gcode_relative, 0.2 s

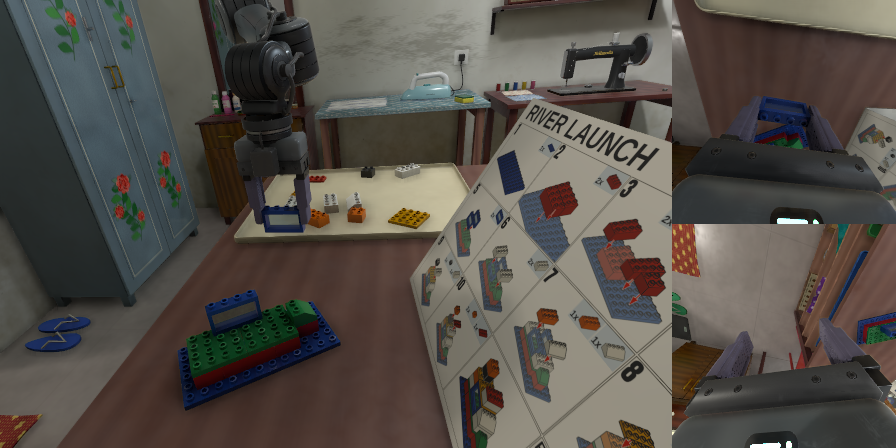R 280 -146 212, 0 0 -100, 0 100 0, 94. L 279 258 113, -1 0 -100, 50 87 0, 63. Base. Camera 809 172 351, -85 28 -45, 35 93 -9

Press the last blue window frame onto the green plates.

T2 G91 G1 X39.5 Y-21.6 Z4.1 A-0.1 B0.1 C7.5 S51.5
